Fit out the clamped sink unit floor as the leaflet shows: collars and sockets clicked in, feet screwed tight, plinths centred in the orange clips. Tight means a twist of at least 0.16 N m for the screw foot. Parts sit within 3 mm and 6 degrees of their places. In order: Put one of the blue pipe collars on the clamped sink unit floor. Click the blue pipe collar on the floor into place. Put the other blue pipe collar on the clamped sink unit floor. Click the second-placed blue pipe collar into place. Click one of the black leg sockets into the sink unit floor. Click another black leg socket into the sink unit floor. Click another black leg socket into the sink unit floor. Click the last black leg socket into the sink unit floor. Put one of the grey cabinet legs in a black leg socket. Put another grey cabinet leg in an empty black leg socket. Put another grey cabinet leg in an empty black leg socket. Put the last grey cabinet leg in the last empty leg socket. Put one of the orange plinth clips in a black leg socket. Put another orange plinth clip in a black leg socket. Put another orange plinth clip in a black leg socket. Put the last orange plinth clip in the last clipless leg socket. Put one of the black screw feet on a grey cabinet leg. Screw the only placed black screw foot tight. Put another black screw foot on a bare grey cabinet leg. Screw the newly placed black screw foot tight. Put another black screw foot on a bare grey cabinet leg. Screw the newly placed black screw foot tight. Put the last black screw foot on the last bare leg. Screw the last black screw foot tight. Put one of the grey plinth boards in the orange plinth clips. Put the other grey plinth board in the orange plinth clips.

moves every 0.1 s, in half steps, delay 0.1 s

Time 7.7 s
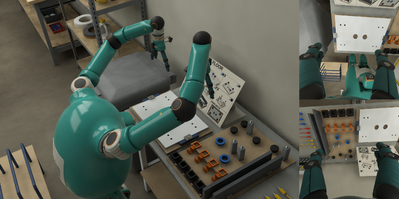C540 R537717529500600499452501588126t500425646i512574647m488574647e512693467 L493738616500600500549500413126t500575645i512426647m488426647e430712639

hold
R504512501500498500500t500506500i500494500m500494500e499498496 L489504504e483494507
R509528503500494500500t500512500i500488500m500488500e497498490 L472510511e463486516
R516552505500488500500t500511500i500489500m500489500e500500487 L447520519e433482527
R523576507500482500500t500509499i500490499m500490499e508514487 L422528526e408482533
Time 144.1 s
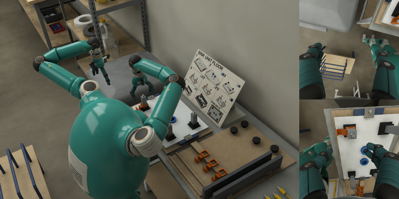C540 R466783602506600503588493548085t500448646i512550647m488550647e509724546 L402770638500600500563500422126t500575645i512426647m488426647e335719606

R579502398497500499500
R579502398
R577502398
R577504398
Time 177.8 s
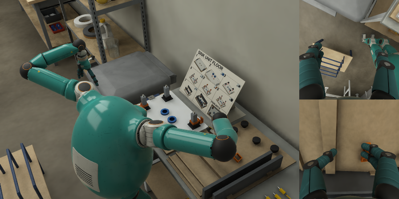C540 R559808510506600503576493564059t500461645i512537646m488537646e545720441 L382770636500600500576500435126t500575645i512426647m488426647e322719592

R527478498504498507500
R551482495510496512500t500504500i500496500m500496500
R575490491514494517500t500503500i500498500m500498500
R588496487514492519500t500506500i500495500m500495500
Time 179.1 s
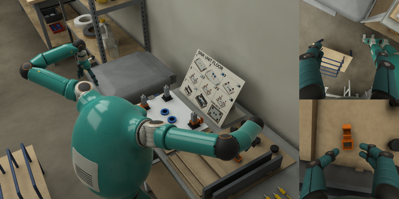C540 R583807508485597517572499569050t500466645i512533646m488533646e548722444 L382770636500600500576500435126t500575645i512426647m488426647e322719592

R496512499
R493524498498502501500
R492534500
R493540504
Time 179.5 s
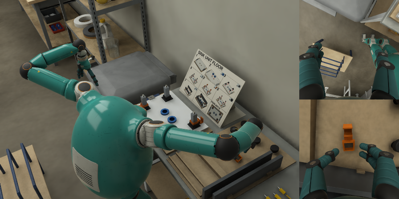C540 R582810508485598517573499568050t500466645i512533646m488533646e548722444 L382770636500600500576500435126t500575645i512426647m488426647e322719592

R494536506
R495528506
R497516503
hold
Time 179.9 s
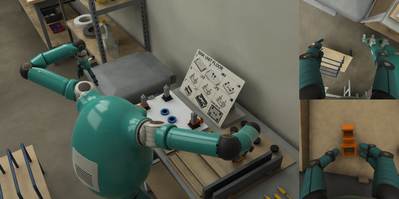C540 R580818509485598517573500568050t500466645i512533646m488533646e550725446 L382770636500600500576500435126t500575645i512426647m488426647e322719592

hold
Rt500504500i500496500m500496500
Rt500512500i500488500m500488500
Ri500488500m500488500
Rt500501500i500499500m500499500
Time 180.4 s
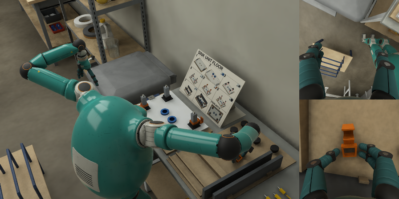C540 R580818509485598517573499568041t500470645i512529647m488529647e550725446 L382770636500600500576500435126t500575645i512426647m488426647e322719592

Rt500503499i500498499m500498499
Rt500508497i500495498m500495498
Rt500512497i500491498m500491498
hold
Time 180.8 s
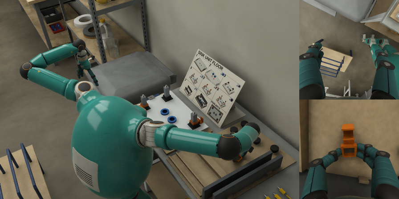C540 R580818509485598517573499568033t500475645i512525646m488525646e550725446 L382770636500600500576500435126t500575645i512426647m488426647e322719592

hold
Ri500492498m500492498
hold
R500498500
R500488500500502500500
R500476500497506499500
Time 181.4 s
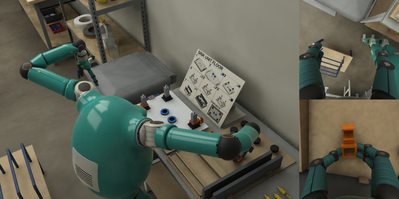C540 R580817509485598517573499568031t500476645i512524646m488524646e550724446 L382770636500600500576500435126t500575645i512426647m488426647e322719592

R500464500493518498500
R499454503489530499500
R498452501487536500500
R499456503487536498500
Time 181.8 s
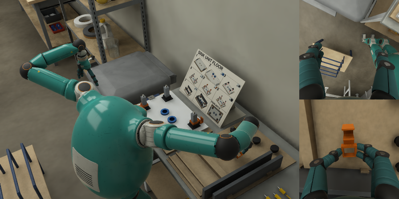C540 R580809509489599513583502555031t500476645i512524646m488524646e549722444 L382770636500600500576500435126t500575645i512426647m488426647e322719592

R500468500491528497500
R500480500495516497500
R500490500498508501500
hold
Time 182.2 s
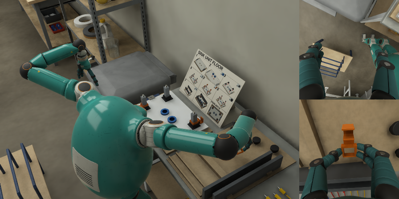C540 R580803509493599509592503540031t500476645i512524646m488524646e547721443 L382770636500600500576500435126t500575645i512426647m488426647e322719592

hold
hold
B501500505
B503501519
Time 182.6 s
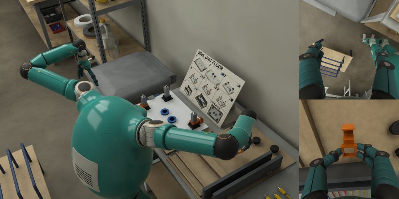C540 R580802509493599509592503539031t500476645i512524646m488524646e547721443 L382770636500600500576500435126t500575645i512426647m488426647e322719592

B506503536
B508504544
B508504540
B505502525
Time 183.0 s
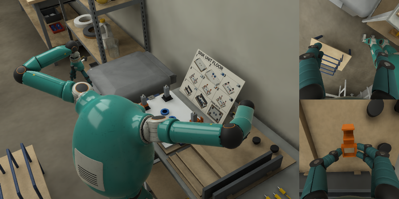C540 R582803530491599508587504550031t500476645i512524646m488524646e557721461 L369770632500600500583500445126t500575645i512426647m488426647e315719582

hold
hold
hold
hold
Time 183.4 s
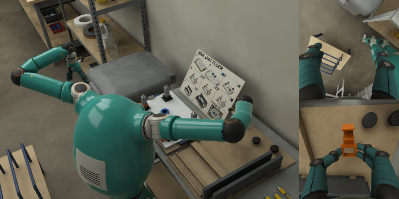C540 R582802532492599508586503551031t500476645i512524646m488524646e558721463 L368770631500600500584500446126t500575645i512426647m488426647e314719580

hold
hold
hold
R500488500
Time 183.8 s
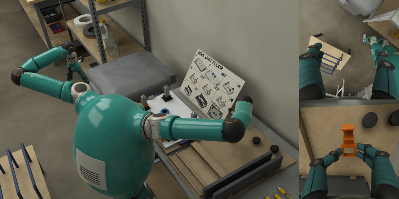C540 R582803532491599508586504551031t500476645i512524646m488524646e557721463 L368770631500600500584500446126t500575645i512426647m488426647e314719580

R500472500
R500446500
R495428506500502500500
R476426531497514503500
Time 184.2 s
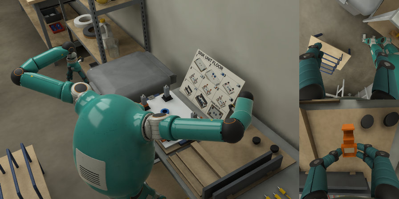C540 R581792533492599508586503550031t500476645i512524646m488524646e556719461 L368770631500600500584500446126t500575645i512426647m488426647e314719580

R451438559493526504500
R433464582491534505500
R425488595491540505500
R420498598489544505500
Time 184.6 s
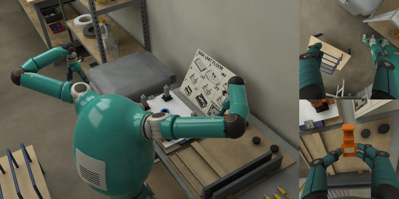C540 R570783546491599505595507532031t500476645i512524646m488524646e560720468 L368770631499600500584500446126t500575645i512426647m488426647e314719580

R420498598489544505500e533516601
R422498598491544505500e524512605
R422498598490544503500e516510612
R419498596489546504500e507508617
